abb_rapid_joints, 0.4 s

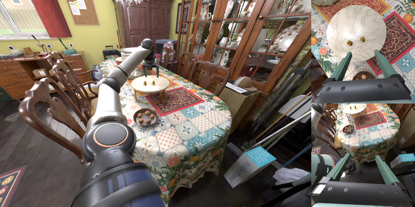R joints 82 36 -38 104 -71 88 3, 401 -50 348, 5 77 -64, 95 -24 -21, 80. L joints 74 86 -43 70 -121 93 31, 379 727 250, 28 43 -86, 83 -55 0, 72. Torso joints 239. Camera 80 78 515, 37 73 -58, 89 -45 0
T_ROB_R: MoveAbsJ [81.5,35.8,-38.2,103.9,-70.6,88.4,3.0], vmax, fine, tool0;
T_ROB_R: g_MoveTo 80.0;
T_ROB_L: MoveAbsJ [74.4,86.3,-42.8,69.9,-120.6,93.4,31.1], vmax, fine, tool0;
T_ROB_L: g_MoveTo 72.3;
Set_torso [238.6];

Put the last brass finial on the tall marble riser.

T_ROB_L: MoveAbsJ [74.0,90.6,-42.2,78.4,-116.7,97.2,35.5], vmax, fine, tool0;
T_ROB_L: g_MoveTo 79.8;
